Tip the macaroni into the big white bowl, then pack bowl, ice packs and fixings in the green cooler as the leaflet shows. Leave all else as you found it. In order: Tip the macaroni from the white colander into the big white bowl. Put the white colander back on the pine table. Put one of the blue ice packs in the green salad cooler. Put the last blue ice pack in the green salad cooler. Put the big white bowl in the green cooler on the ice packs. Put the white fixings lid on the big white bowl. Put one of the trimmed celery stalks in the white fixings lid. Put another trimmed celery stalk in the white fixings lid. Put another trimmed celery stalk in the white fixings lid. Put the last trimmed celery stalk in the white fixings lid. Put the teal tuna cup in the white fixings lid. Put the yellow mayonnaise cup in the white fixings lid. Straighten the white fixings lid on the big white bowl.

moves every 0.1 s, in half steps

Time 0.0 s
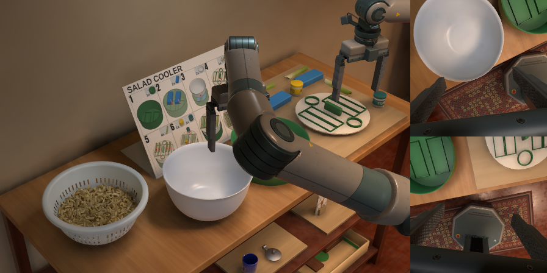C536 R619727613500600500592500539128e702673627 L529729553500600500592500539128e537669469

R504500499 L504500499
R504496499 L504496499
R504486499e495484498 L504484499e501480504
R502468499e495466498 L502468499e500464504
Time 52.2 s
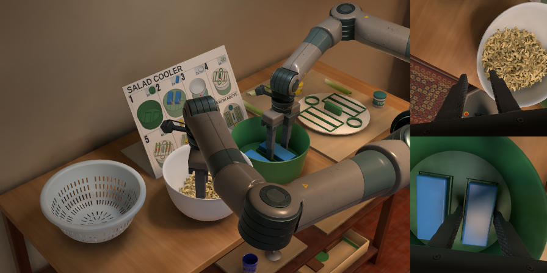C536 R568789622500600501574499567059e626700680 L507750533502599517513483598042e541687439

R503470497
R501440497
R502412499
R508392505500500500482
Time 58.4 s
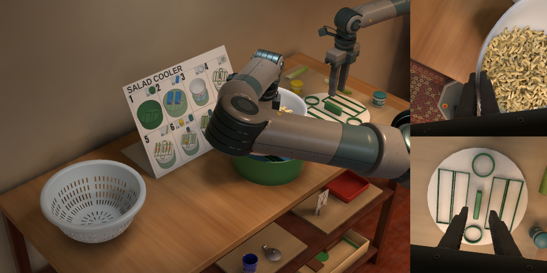C536 R623766679500600500574500567041e706691706 L548744577500599516512484598006e527665480

L567496564e487492584
L553494550e491498566
L537492535e491508544
L522492519e493512520
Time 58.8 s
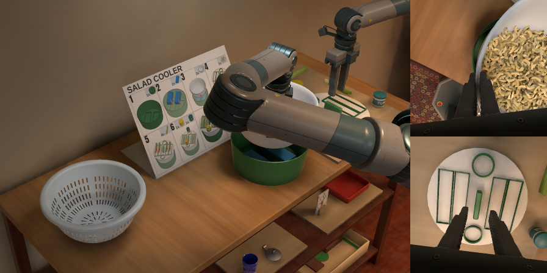C536 R623766679500600500574500567041e706691706 L556744585501599516512484598006e526660494

Le493518503
hold
L504492500515500494500
L504492500518500496500
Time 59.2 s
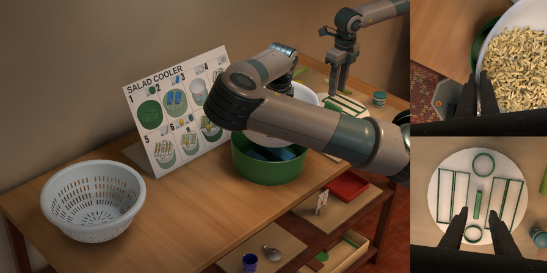C536 R623766679500600500574500567041e706691706 L556744586501599517512483598006e526660494

hold
L504492499516500496500
hold
hold
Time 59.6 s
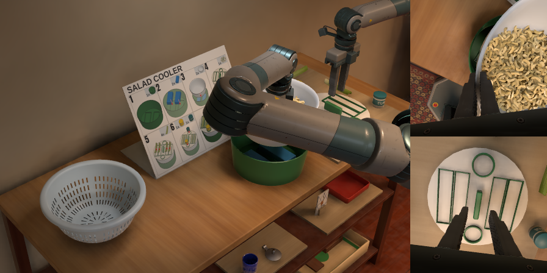C536 R623766679500600500574500567041e706691706 L556744586502598520512480597006e526661492

L504492500511500496500
hold
hold
L503510501511500496500
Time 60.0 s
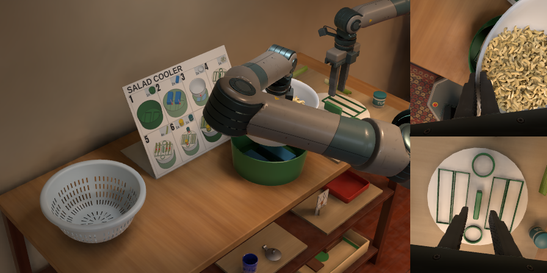C536 R623766679500600500574500567041e706691706 L556744586502598520512480597006e526662492

L503528501
L503548501511500494500
L503556501
L503560501e482544532
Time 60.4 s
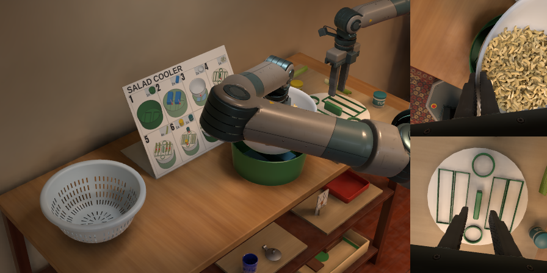C536 R623766679500600500574500567041e706691706 L555753586503598520512480597006e524666493

L504560500e487544533
L506550500e489542528
L507542497e491550516
Re478512498 L505528496e495546510
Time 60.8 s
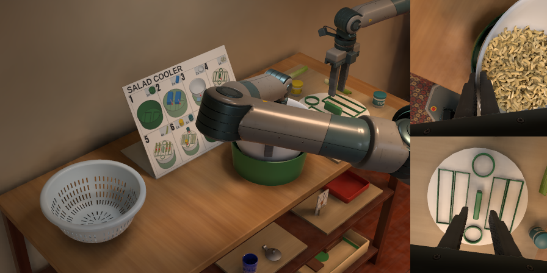C536 R623767679500600500574500567041e705689707 L555763587503598519512480597006e522670497

L505520496e497540510
L506510498e500532504
Le500526506
Le501522508
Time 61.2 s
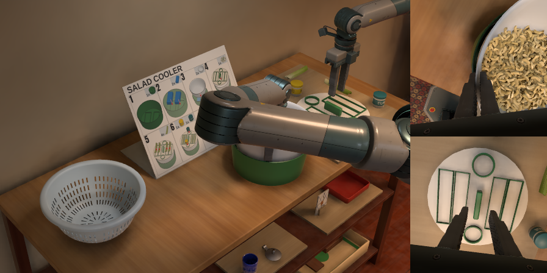C536 R623767679500600500574500567041e705690707 L556766587503598520512479597006e521672497

L503494497e504520509
Le502520510
Le501522508
hold
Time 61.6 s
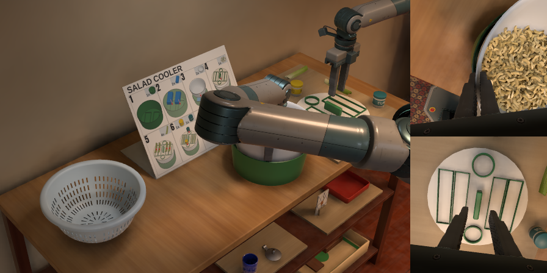C536 R623766679500600500574500567041e705689707 L556766587503598520512479597006e521672497

hold
L504500499500500500519
hold
hold
